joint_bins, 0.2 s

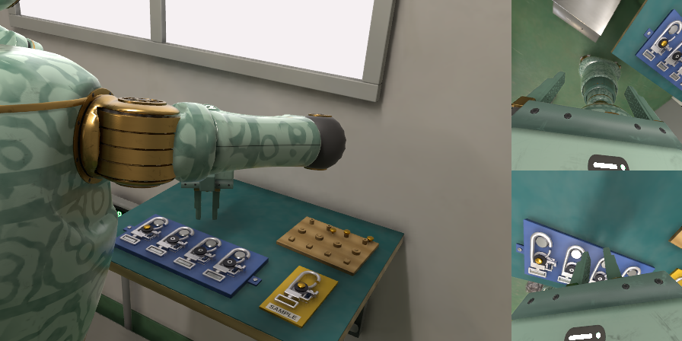R joints 85 48 -94 108 106 -96 74, 458 -218 63, 0 0 -100, 29 -96 0, 25. L joints 128 29 -113 135 126 -79 121, 318 100 199, 0 0 -100, 1 -100 0, 110. Torso joints 305. Camera -477 -493 629, 89 16 -42, 21 -98 6

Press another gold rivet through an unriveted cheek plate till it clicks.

125 144 134 117 130 130 88 58 128 128 128 128 128 128 128 255 128
